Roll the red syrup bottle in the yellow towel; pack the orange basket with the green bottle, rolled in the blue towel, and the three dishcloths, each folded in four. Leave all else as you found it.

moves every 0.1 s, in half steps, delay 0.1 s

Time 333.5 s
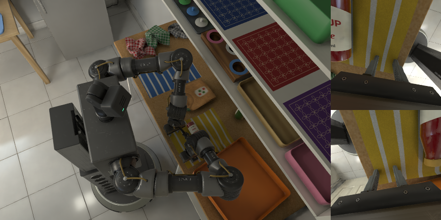C564 R536830337500600500588500547039e561735289 L516830374500600500412500453039e520724423

R500506500500500500495 L500506500499500502494
L500506500
R500506500499500502495
R500506500500500500497
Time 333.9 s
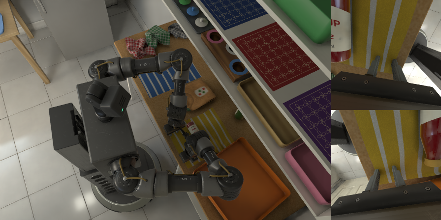C564 R536830337500600500588500547035e561735289 L516830374500600500412500453034e520725424

R500504500500500500500
hold
L500504500
hold
R500504500500500500495 L500504500500500500493
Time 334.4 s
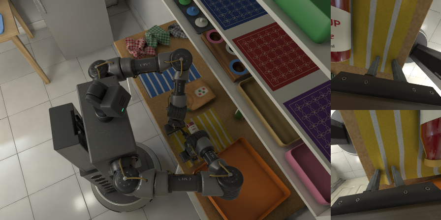C564 R536830337500600500588500547032e561735289 L516830374500600500412500453034e520725424

hold
hold
hold
R500506500500500500493 L499506502499500502493
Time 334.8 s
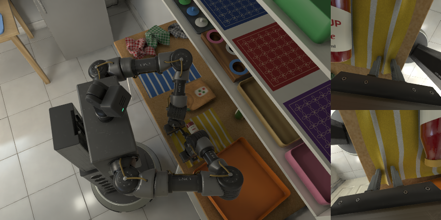C564 R536830337500600500588500547027e561735289 L516830374500600500412500453027e520725424

hold
R500504500
L499504502
R500504500499500502493 L497504500502500501493
